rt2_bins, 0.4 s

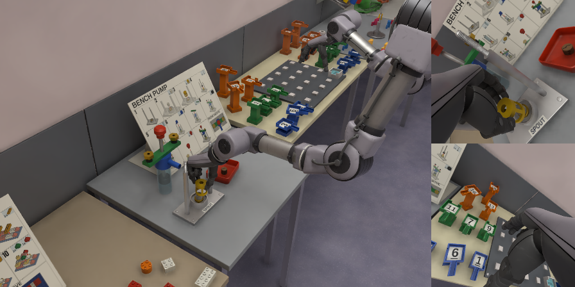R 581 -229 273, 0 0 -100, 100 0 0, 96, tips 15 -12 123, 26 105 124, 5 106 125, -16 106 122, -40 102 103. L 490 446 105, 0 19 -98, -100 -2 0, 32, tips 15 -23 124, 23 -70 125, 5 -69 125, -12 -40 58, -27 -38 54. Base. Camera -270 1100 966, 60 -56 -58, -68 -73 1

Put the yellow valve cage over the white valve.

0 128 128 128 128 128 128 0 128 128 128 128 128 128 128 128 128 128 128 128 128 128 128 136 130 122 128 128 128 209 128 128 128 128 128 128 128 128 128 128 127 127 128 127 127 128 128 128
